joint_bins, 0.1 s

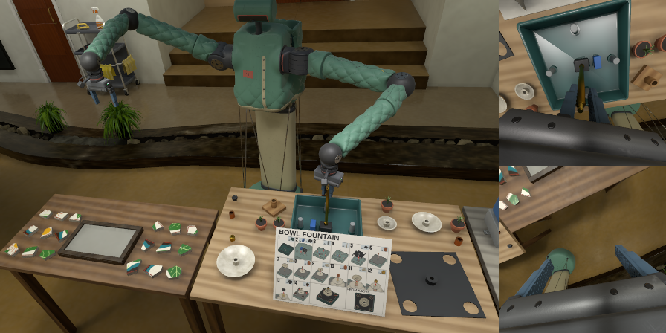R joints -23 119 23 99 116 -83 19, 700 -577 542, 0 0 -100, 0 -100 0, 110. L joints 92 72 -103 102 -92 78 16, 725 528 246, 0 0 -100, -25 -97 0, 20. Torso joints 812. Base. Camera 1815 702 1263, -71 -34 -62, -37 92 -9

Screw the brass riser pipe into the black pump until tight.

128 128 128 128 128 128 128 255 126 128 130 129 126 129 169 47 128 128 128 128
